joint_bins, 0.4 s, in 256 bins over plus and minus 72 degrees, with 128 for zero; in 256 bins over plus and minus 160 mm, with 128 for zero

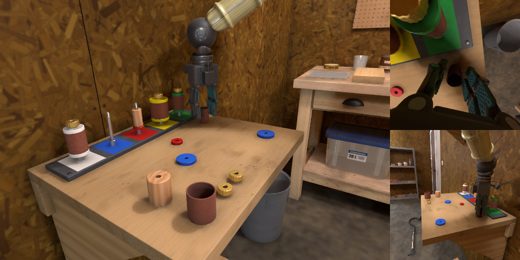R joints 138 45 10 89 -50 -55 63, 758 -556 920, 0 0 -100, -82 -58 0, 44. Torso joints 603. Base. Camera 631 208 1165, 19 -91 -37, -98 -19 -4

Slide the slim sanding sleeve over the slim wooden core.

128 128 128 128 128 128 128 52 128 128 128 128
